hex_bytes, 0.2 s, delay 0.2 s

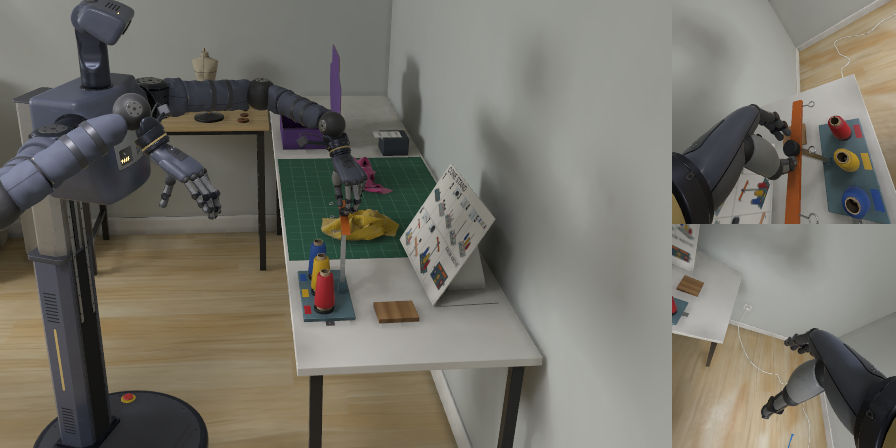R -286 654 1473, 0 100 0, 96 0 -26, 96, tips 15 -12 123, 21 106 124, 4 106 125, -13 107 122, -28 104 102. L 44 844 1923, 0 100 1, -50 -1 87, 34, tips 14 -23 125, 24 -71 126, 6 -72 126, -10 -40 59, -22 -40 53. Base. Camera 1903, 1 42 91, 100 -2 0

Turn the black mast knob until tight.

8008008008008008000008008008008008008008008008008008008008008008007FE7F47FB7FF80241CA3980080080080080080080080080080180280E7F87FA824800800800
